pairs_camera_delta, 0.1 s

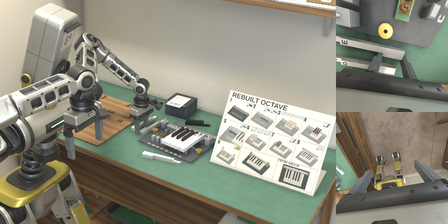R -236 95 1321, -2 89 46, -51 38 -77, 110. L -119 77 2076, -2 89 45, -60 35 -72, 46. Base. Camera 1033, 2 -89 -46

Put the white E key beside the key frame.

R: position x=+0 y=+0 z=+0 | L: position x=+0 y=+0 z=+0 rotation rx=+0.1 ry=+0.1 rz=+0.0 grip=+10 | base forward=+0 left=+0 turn_left=+0.0
